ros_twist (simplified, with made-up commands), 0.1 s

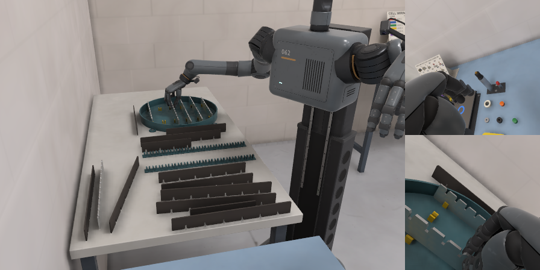R 123 -737 64, 8 -3 -100, 88 -46 8, 0, tips 17 40 123, 24 55 125, 6 54 125, -14 42 57. L 469 414 455, 0 1 -100, -100 -9 -1, 96, tips 17 13 122, 29 -106 123, 6 -107 125, -18 -107 121. Base. Camera 1161 634 725, -60 -67 -44, -74 67 0

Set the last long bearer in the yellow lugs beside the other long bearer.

right_twist: {linear: {x: -0.001, y: 0.002, z: -0.025}, angular: {x: 0.00, y: 0.00, z: 0.00}}
right_gripper: {position: 0.000}
right_thumb: {thumb_x: 0.000, thumb_y: 0.000, thumb_z: 0.000}
right_index: {index_x: 0.000, index_y: 0.000, index_z: 0.000}
right_middle: {middle_x: 0.000, middle_y: 0.000, middle_z: 0.000}
right_ring: {ring_x: 0.000, ring_y: 0.000, ring_z: 0.000}
left_twist: {linear: {x: 0.000, y: 0.000, z: 0.000}, angular: {x: 0.00, y: 0.00, z: 0.00}}
left_gripper: {position: 0.096}
left_thumb: {thumb_x: 0.000, thumb_y: 0.000, thumb_z: 0.000}
left_index: {index_x: 0.000, index_y: 0.000, index_z: 0.000}
left_middle: {middle_x: 0.000, middle_y: 0.000, middle_z: 0.000}
left_ring: {ring_x: 0.000, ring_y: 0.000, ring_z: 0.000}
cmd_vel: {linear: {x: 0.000, y: 0.000}, angular: {z: 0.00}}
